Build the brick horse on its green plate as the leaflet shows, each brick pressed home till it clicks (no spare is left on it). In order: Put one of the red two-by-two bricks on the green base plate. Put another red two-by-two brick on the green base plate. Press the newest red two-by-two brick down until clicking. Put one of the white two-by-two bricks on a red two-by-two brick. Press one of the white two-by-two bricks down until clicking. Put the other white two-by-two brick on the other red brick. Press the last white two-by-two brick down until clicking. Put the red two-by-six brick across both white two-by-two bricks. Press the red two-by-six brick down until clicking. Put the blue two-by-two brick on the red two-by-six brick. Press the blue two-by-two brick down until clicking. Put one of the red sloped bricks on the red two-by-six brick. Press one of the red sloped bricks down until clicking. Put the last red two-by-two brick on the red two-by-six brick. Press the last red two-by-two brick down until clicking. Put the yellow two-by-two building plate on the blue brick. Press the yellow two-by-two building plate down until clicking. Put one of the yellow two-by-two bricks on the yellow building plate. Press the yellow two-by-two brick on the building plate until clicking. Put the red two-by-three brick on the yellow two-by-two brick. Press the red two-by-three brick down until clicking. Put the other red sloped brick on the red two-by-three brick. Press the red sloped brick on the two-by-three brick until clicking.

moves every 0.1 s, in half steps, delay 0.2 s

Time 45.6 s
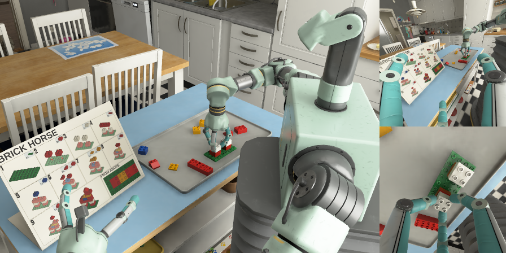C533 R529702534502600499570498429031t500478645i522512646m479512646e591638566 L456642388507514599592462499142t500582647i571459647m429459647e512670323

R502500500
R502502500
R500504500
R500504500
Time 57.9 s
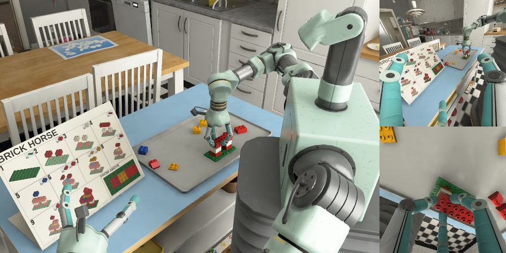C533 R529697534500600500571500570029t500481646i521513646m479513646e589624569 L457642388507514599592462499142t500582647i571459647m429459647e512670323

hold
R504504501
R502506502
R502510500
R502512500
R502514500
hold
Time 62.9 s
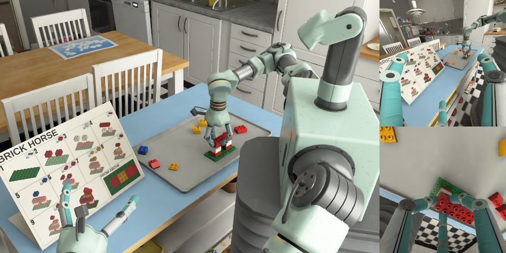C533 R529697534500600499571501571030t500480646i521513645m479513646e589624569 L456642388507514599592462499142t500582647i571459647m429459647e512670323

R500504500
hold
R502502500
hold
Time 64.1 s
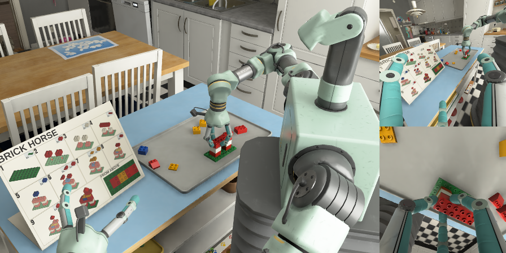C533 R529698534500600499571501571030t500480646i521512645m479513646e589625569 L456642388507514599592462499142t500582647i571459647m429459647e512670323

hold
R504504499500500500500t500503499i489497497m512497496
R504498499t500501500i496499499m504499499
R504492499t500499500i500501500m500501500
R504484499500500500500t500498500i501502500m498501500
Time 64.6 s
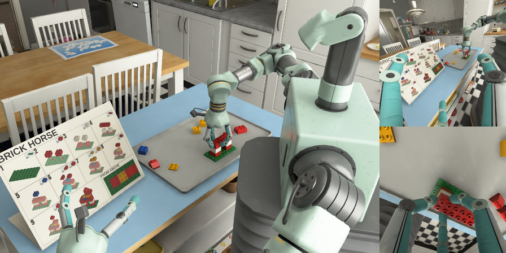C533 R529698534500600500571500571030t500480646i521512645m479512645e589625569 L456642388507514599592462499142t500582647i571459647m429459647e512670323

R509474505t500497500i502502500m498502500
R516464512t500496500i503502500m497502500
R530466526t500492500i506503500m495503500
R543476539t500493500i504502501m497502501
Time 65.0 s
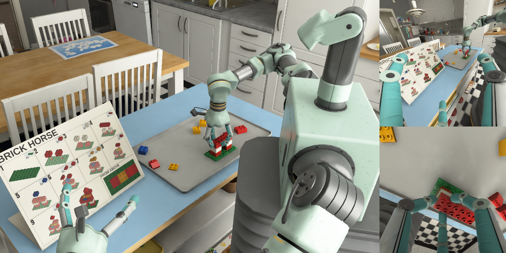C533 R529697535500600500571500571035t500477646i523513645m476514646e589624569 L456642388507514599592462499142t500582647i571459647m429459647e512670323

R551486548t500495500i501501501
R555494549i500500501
R546500542t500499500
R534504532
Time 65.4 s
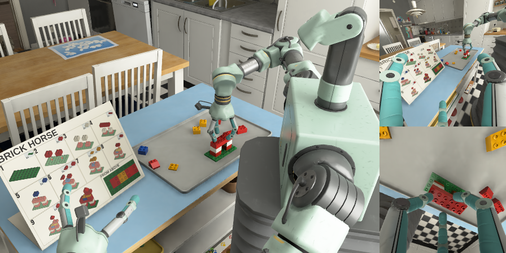C533 R534693540500600500571500571047t500469646i528516646m473516647e596617569 L456642388507514599592462499142t500582647i571459647m429459647e512670323

R523508519
R513514510
R506528503
R506542501
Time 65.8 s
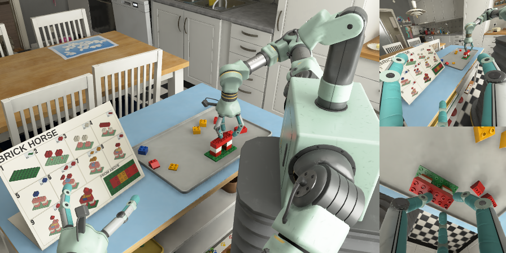C533 R540693546500600500571500571047t500468646i527516647m473516647e603610568 L457642388507514599592462499142t500582647i571459647m429459647e512670323

R506544503
R509534505
R511506507t500497504
R511480507t500495505
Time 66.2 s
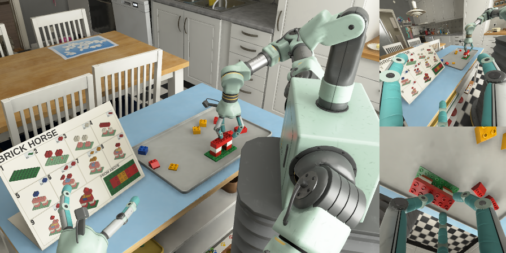C533 R540695545497600499570503571045t500471644i527516647m473516647e603610568 L457642387507513599592462499142t500582647i571459647m429459647e512670323

R509474505
Rt500497503
R504484498t500501500
Rt500501499
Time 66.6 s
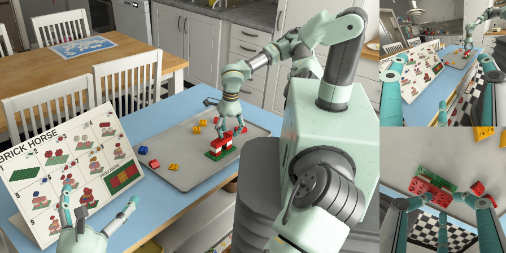C533 R541693546499600499571502571048t500467648i527516647m473516647e604609568 L456642388507514599592461499142t500582647i571459647m429459647e512670324

Rt500502498
hold
R500496500t500497499i503502500m497501500
R496482499t500492500i506504500m493503500
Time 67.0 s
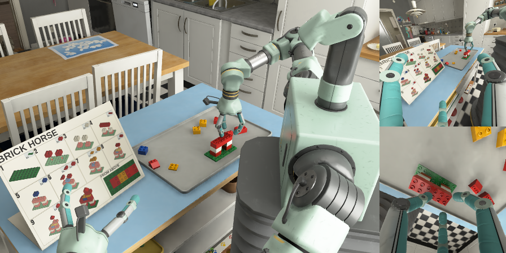C533 R541692546500600500571500571047t500468647i527516647m473516647e604609568 L457642388507514599592462499142t500582647i571459647m429459647e512670323

R488470498500498500500t500493500m494503500
R457468494500492500500i504502500
R424478492500486500500
R394494490500482500500
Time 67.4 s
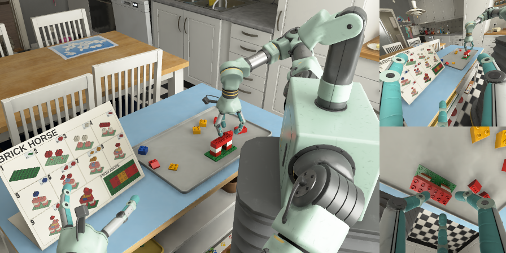C533 R540690546500600500571500571059t500462647i532519647m468518647e604609568 L456642388507514599592462499142t500582647i571459647m429459647e512670323

R380508489500480500500
R373516488500478500500
R373520486500478500500e371584488
R371522486502478502500
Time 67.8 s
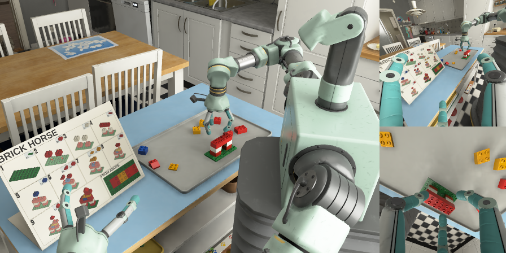C533 R527688545500600500565500576062t500461647i534519647m466519647e592620569 L456642388507514599592462499142t500582647i571459647m429459647e512670323

R371522486502478502500
R371522486502476502500
R371522486500476500500
R371520488500476500500
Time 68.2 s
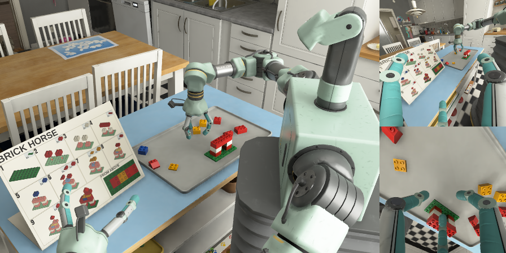C533 R506692543500600500555500583062t500461647i534519647m466519647e573632567 L456642388507514599592462499142t500582647i571459647m429459647e512670323

R371520488500478502500
R373520488502478502500
R375522488502478502500
R379522487502478502500
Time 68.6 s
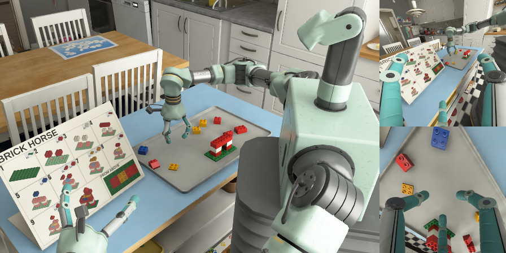C533 R486696541501600499544500590062t500461647i534519647m466519647e554637560 L456642388507514599592462499142t500582647i571459647m429459647e512670323

R390522488500476502500
R412520491500478502500
R437518494500478502500
R463514497502484502500
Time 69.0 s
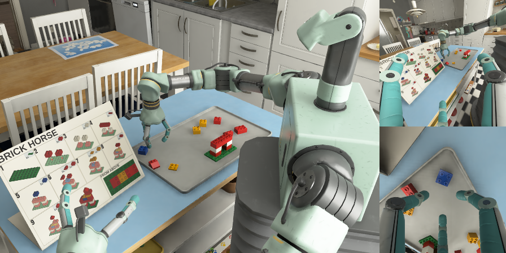C533 R467700539501600500533500594062t500461647i534519647m466519647e536639551 L456642388507514599592462499142t500582647i571459647m429459647e512670323

R482510498500488502500
hold
hold
hold
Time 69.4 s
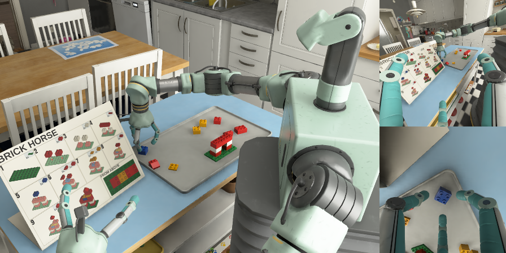C533 R458703538500600500523500597062t500461647i534519647m466519647e529639545 L456642388507514599592462499142t500582647i571459647m429459647e512670323

hold
R504516499t500504500i496498500m504498500
R504534499502498500500t500512500i489494500m511494500
R504540501t500512500m511494500
R502532502t500512500i489494500m511494500
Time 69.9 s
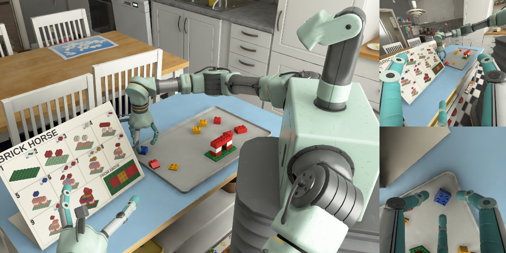C533 R458703538500600500522500598060t500462647i533519647m467519647e529639544 L456642388507514599592462499142t500582647i571459647m429459647e512670323

R502516502i495497500m505497500
Rt500503499i495497498m505497498
Rt500505497i491495495m510495495
Rt500509496i486493493m514492493
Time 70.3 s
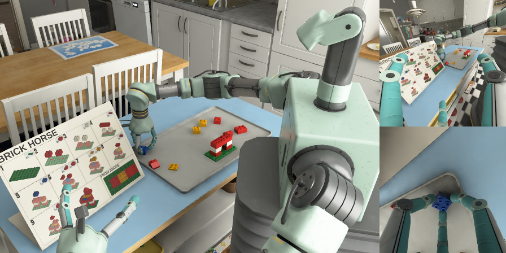C533 R458709538500600500521500598034t500476647i522513647m477513647e528642543 L456642388507514599592462499142t500582647i571459647m429459647e512670323

Rm513493494
Rt500508497i487494495m513494495
R502494500
R502488500500502500500
R504476499500508500500
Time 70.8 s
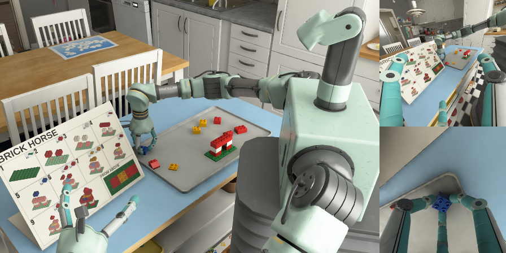C533 R458709538500600501521499598031t500477646i521511646m479511646e528642543 L456642388507514599592462499142t500582647i571459647m429459647e512670323

R510462499500514500500e507490507
R536450499500520500500e528490527
R565442502500522500500
R601446503500522500500
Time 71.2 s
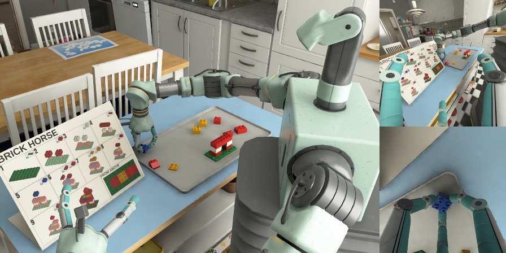C533 R458706538500600500525499597031t500477646i521511646m479511646e529641544 L456642388507514599592462499142t500582647i571459647m429459647e512670323

R630454503498522500500
R648462503498524500500
R656466502498524500500
R657468500500524498500
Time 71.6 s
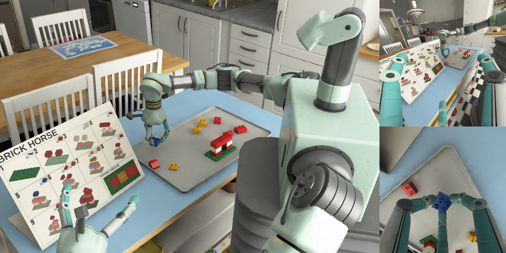C533 R473698539500600501537500593031t500477646i521511646m479511646e540639553 L456642388507514599592462499142t500582647i571459647m429459647e512671323

R657470500500522498500
R657470500500522498500i487495495m513495494
R657470500500522498500
R658468502500524500500
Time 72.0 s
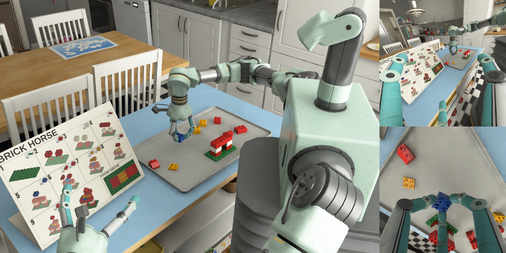C533 R497694540500600501548500588031t500477646i521511646m479511646e561636563 L456642388507514599592462499142t500582647i571459647m429459647e512670323

R653470500498524500500
R641478500498524498500
R621486500498524498500
R591500500500522498500
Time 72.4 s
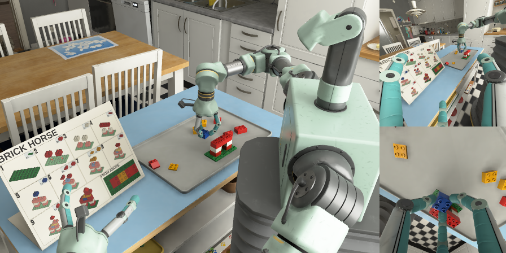C533 R521690540499600501559500581031t500477646i521512646m479512646e583627569 L457642388507514599592462499142t500582647i571459647m429459647e512670323

R563508500500522500500
R534514498500516500500
R518512498500512500500
hold
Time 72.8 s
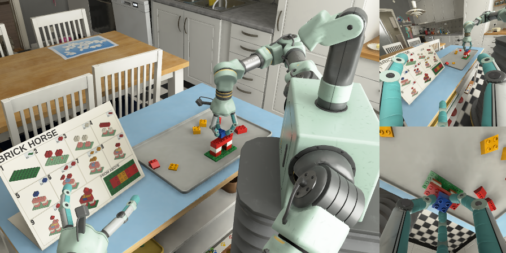C533 R535690541500600500568500573031t500477646i521512646m479512646e597616569 L457642388507514599592462499142t500582647i571459647m429459647e512670323

hold
Ri486496495
hold
R502498500
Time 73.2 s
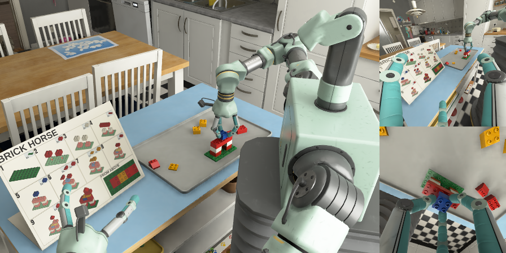C533 R536691541500600500571500570031t500477646i521512646m479512646e599615569 L456642388507514599592462499142t500582647i571459647m429459647e512670323

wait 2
R500498500
R500498502
R500500502
R500502500
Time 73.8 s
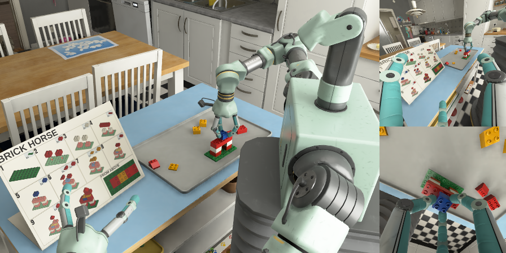C533 R536691541500600500571500570031t500478645i521513646m479512646e599615569 L456642388507514599592462499142t500582647i571459647m429459647e512670323

R500504500
R502504498
R502504500m514496494
R502506498
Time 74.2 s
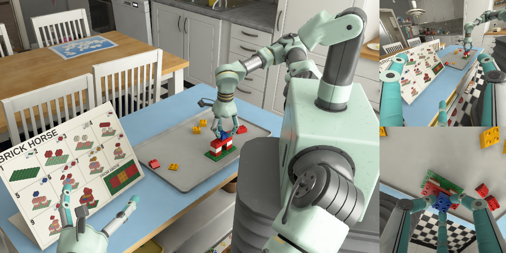C533 R536692541500600500571500570031t500478645i521513646m479512646e598615569 L456642388507514599592462499142t500582647i571459647m429459647e512670323

R502508498
R502508498
R502510500
R502510500
